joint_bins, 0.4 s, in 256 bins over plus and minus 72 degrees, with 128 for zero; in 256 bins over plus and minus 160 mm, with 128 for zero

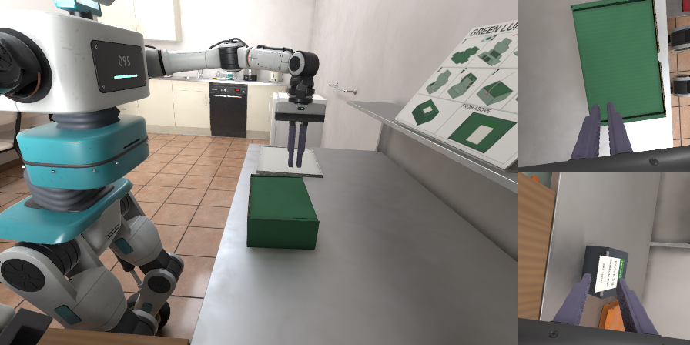R joints 27 117 -73 116 58 15 -51, 407 -505 117, 80 16 -58, 59 0 81, 44. L joints 99 17 -100 67 104 -82 -39, 562 76 143, 1 -9 -100, -100 -4 0, 12. Torso joints 330. Camera 479 -612 398, -2 92 -39, 100 5 5

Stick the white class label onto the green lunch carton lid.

127 127 127 126 129 130 127 87 128 128 128 128 128 128 128 24 130
